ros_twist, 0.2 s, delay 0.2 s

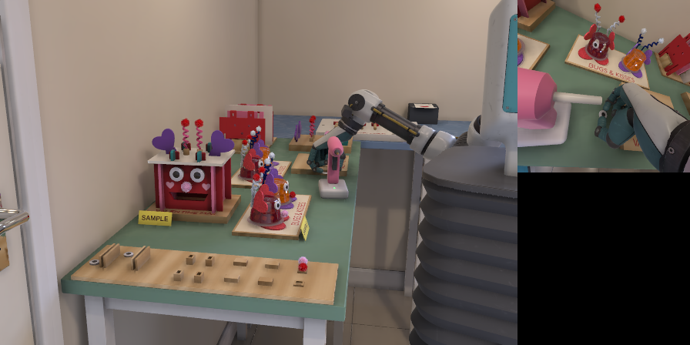R 522 -303 18, -11 20 -97, 99 9 -10, 5, tips 18 32 106, 18 60 107, 6 44 67, -10 41 59, -21 41 54. Base. Camera -91 1066 434, 50 -82 -27, -85 -52 0

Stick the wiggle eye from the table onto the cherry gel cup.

twist: {linear: {x: 0.106, y: 0.051, z: 0.064}, angular: {x: 1.18, y: 0.85, z: -1.65}}
gripper: {position: 0.000}
thumb: {thumb_x: 0.000, thumb_y: 0.000, thumb_z: 0.000}
index: {index_x: 0.000, index_y: -0.005, index_z: -0.002}
middle: {middle_x: 0.000, middle_y: 0.000, middle_z: 0.000}
ring: {ring_x: 0.000, ring_y: 0.003, ring_z: -0.007}
little: {little_x: 0.000, little_y: 0.002, little_z: -0.006}
cmd_vel: {linear: {x: 0.000, y: 0.000}, angular: {z: 0.00}}
